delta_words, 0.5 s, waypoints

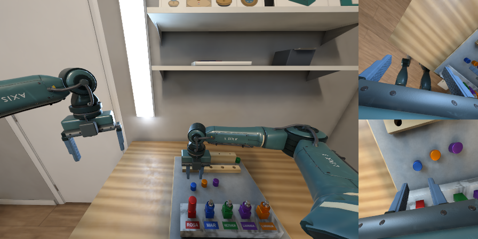R 65 425 374, 0 100 0, 100 0 -1, 42. L -246 240 304, 0 100 0, 91 0 41, 110. Base. Camera 544, 0 40 92, 100 0 0

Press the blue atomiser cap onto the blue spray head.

R right 3 down 58 away 19 tipaway 0 L right 0 B500500500
